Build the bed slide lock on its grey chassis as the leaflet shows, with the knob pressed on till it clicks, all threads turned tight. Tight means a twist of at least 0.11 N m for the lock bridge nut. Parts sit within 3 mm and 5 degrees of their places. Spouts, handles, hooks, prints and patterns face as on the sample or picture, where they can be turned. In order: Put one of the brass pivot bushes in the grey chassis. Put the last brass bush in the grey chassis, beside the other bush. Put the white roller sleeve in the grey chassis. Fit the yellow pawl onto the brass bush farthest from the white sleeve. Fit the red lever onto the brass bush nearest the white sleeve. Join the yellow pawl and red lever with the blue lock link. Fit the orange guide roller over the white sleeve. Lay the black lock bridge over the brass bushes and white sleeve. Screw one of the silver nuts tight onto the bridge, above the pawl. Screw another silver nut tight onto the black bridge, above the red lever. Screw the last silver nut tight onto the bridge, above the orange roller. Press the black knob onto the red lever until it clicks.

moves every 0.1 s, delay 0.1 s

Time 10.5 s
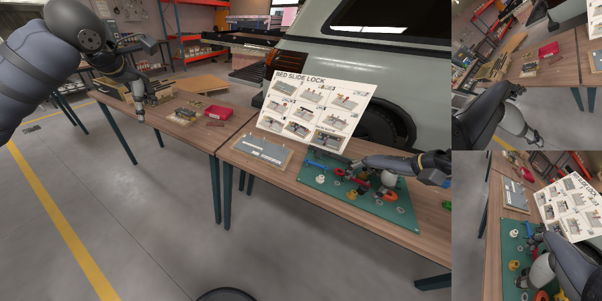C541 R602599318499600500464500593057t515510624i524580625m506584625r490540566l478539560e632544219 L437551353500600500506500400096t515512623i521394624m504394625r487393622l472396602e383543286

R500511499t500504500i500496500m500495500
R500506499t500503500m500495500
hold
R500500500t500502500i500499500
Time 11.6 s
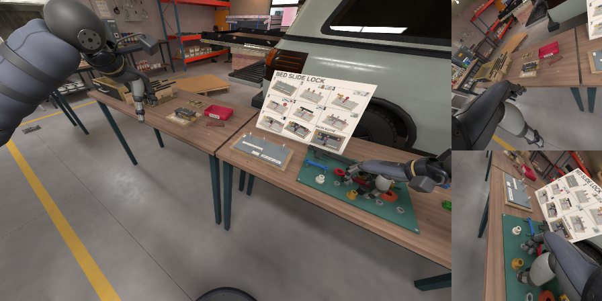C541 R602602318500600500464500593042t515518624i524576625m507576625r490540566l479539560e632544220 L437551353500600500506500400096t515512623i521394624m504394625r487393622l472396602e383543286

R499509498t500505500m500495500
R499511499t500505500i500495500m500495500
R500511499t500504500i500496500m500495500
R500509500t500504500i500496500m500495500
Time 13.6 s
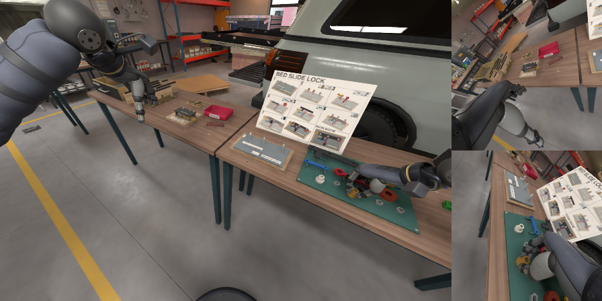C541 R601603317499600500464500593009t515533624i524557626m506559626r490540563l479539557e632543220 L437551353500600500506500400096t515512623i521394624m504394625r487393622l472396602e383543286

R493469507r500500497l500500498
R482474519t500509497i499495498r500500497l500500498
R471483530l500500498
R465492537t500510497r500501497l500501498
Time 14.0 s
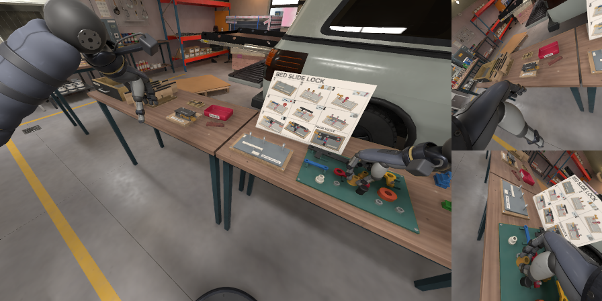C541 R594592325499600500464500593009t515533624i524556625m506558626r490540559l479540554e634547229 L437551353500600500506500400096t515512623i521394624m504394625r487393622l472396602e383543287

R464496539t501511497i498495498l500501498
R463498538t501510497l500501498
R463497537t501509498r500501499
R463497537r500501499l500501499e484520556
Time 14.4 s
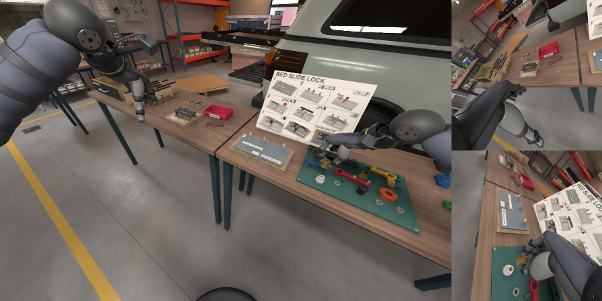C541 R580591339499600499464500593009t515533624i523557625m506558626r490541557l478541552e633556248 L437551353500600500506500400096t515512623i521394624m504394625r487393622l472396602e383543286

R463498537e481514552
R463498537
R463498537t501510497r499501499
R464498537
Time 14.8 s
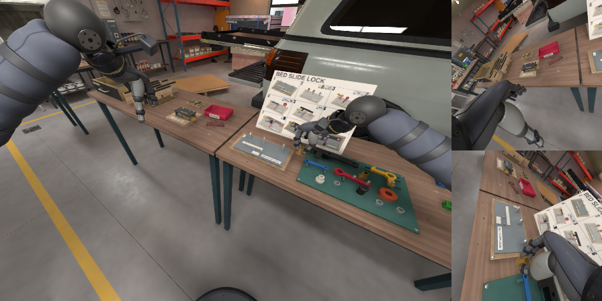C541 R562590358499600499464500593009t515533625i523557625m506558626r490542556l478542551e621565277 L437551353500600500506500400096t515512623i521394624m504394625r487393622l472396602e383543286

R464498537t501511496m500495497
R464498537t501512496i499493498m500494497
R463498537t501513496
R463497538
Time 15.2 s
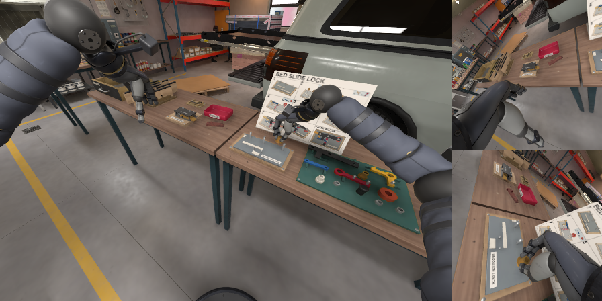C541 R549590372499600499464501593009t515534624i523557625m506558625r490543556l478542551e610566290 L437551353500600500506500400096t515512623i521394624m504394625r487393622l472396602e383543286

R463498537
R464498537
R466499535e459492524
R473504528e466493518
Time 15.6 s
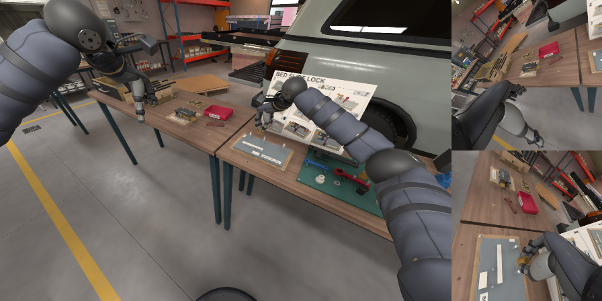C541 R531589390500600499464501593008t515534624i524557626m506558625r490543556l478542551e588564307 L437551353500600500506500400096t515512623i521394624m504394625r487393622l472396602e383543286

R481508520
R491512511
R498511504t500510497i499494498m500495498
R501507500t500508498i499495498m500496498
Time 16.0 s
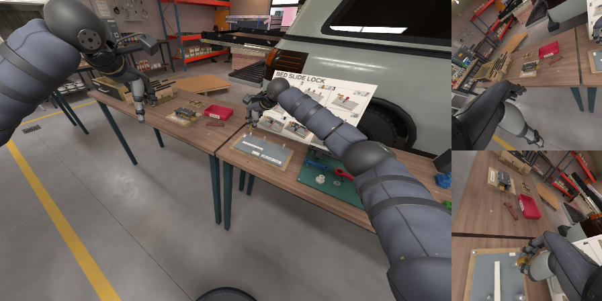C541 R526593396500600499464500593009t515534624i524557626m506558625r490543556l478542551e581564310 L437551353500600500506500400096t515512623i521394624m504394625r487393622l472396602e383543286

hold
R500500500
hold
hold
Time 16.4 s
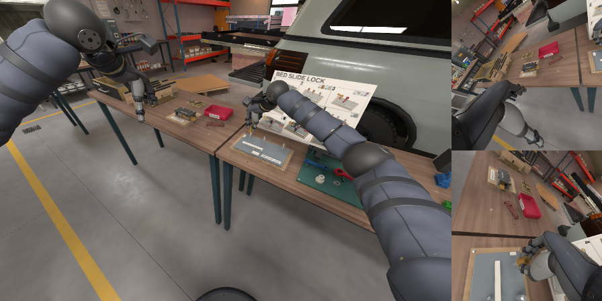C541 R526594396500600500464500593009t514533624i524556625m506558625r490543556l478542551e581565310 L437551353500600500506500400096t515512623i521394624m504394625r487393622l472396602e383543286

hold
R500501499501500501500
R500502499502500502500
R500503500
R500503500
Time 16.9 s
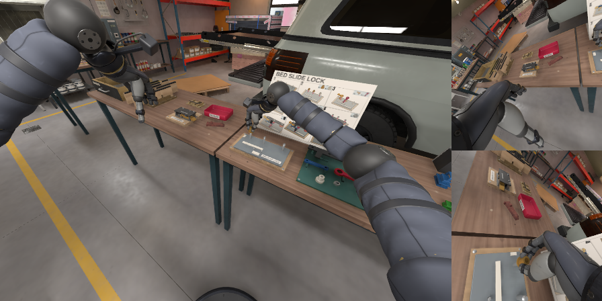C541 R526594395498600501464498593009t514533624i524556625m506558625r490543556l478542551e582566310 L437551353500600500506500400096t515512623i521394624m504394625r487393622l472396602e383543286

R500504500
R500505500
hold
hold
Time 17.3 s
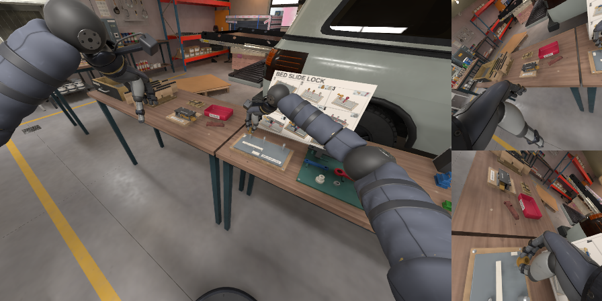C541 R526597396498600502464498593009t514533624i524556625m506558625r490543556l478542551e582567309 L437551353500600500506500400096t515512623i521394624m504394625r487393622l472396602e383543286

hold
R500504500
R500509500
R500512499
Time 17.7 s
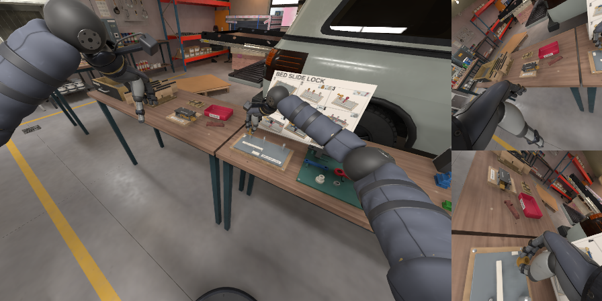C541 R526599396498600501464498593009t514533624i524556625m506558625r490543556l478542551e582568309 L437551353500600500506500400096t515512623i521394624m504394625r487393622l472396602e383543286

R500511500
R500511500
R499511499
R500508499
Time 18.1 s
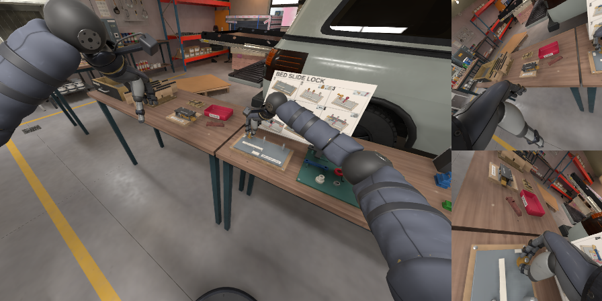C541 R525603396498600502464498593009t514533624i524556625m506558625r490543556l478542551e582571309 L437551353500600500506500400096t515512623i521394624m504394625r487393622l472396602e383543286

R500505500
Rt502510498m500496499
hold
hold
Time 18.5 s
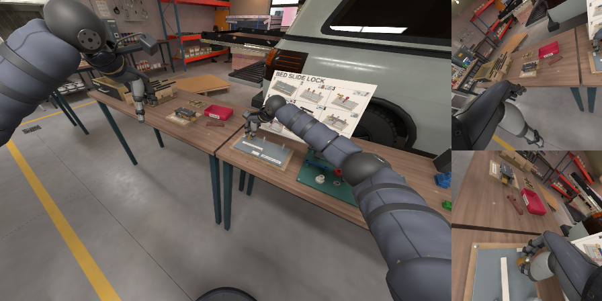C541 R526605396498600502464498593009t515533625i524556625m507558625r490543556l478542551e582571309 L437551353500600500506500400096t515512623i521394624m504394625r487393622l472396602e383543286

hold
Rt501507498i499496499m500497499
R500498500t500502499i500499499m500499499
R500491500t500499500i500501500m500501500
R500483500t500498500i500502500m500502500
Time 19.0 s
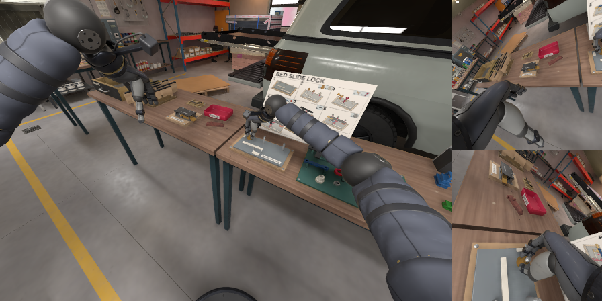C541 R526604396498600501464498593010t515533625i524557625m507559626r490543556l478542551e582571309 L437551353500600500506500400096t515512623i521394624m504394625r487393622l472396602e383543286

R501477499t500497500i500503500m500504500
R504474497t500496500i500504500m500504500
R515475491500499500500t500490500i500513500m500511500r500500503l501498502
R527479485500498500500t501487500i500516500m500514500r500499504l500499503e527490489
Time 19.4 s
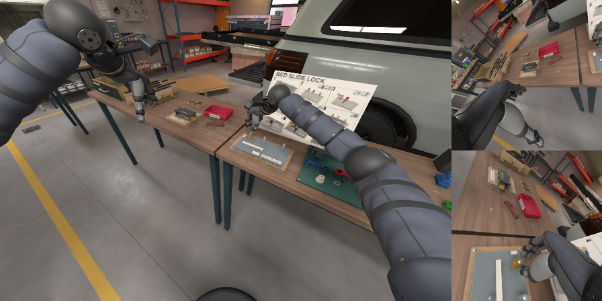C541 R528593394498600502463498593021t514527625i524563625m507565626r490542556l478541551e585566308 L437551353500600500506500400096t515512623i521394624m504394625r487393622l472396602e383543286

R539489479500497500500r500498507l501498506
R545498475500497500500r500499504
R546502474499497500500r500500504l500500502
R546502474499497500500r500500502l500500502
